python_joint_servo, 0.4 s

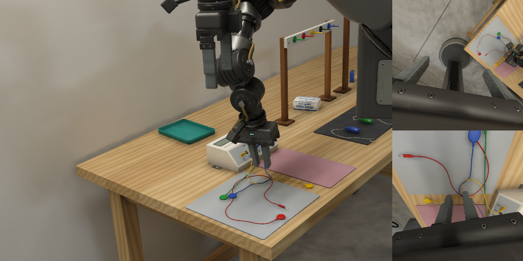R joints 80 28 -126 110 -66 -17 96, 373 -278 74, -11 -18 -98, 96 -26 -6, 22. L joints 135 7 -115 125 -50 27 -152, 382 62 427, 0 0 -100, 0 -100 0, 110. Torso joints 884. Camera 127 1011 713, 29 -88 -38, -96 -28 -8
right.servo_j([1.391, 0.495, -2.190, 1.921, -1.152, -0.302, 1.677])
right.gripper.move(0.022)
left.servo_j([2.354, 0.123, -2.005, 2.177, -0.864, 0.468, -2.661])
left.gripper.move(0.110)
torso.move(0.884)

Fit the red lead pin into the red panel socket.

right.servo_j([1.321, 0.473, -2.175, 2.043, -1.083, -0.505, 1.169])
left.servo_j([2.354, 0.123, -2.006, 2.177, -0.864, 0.467, -2.661])
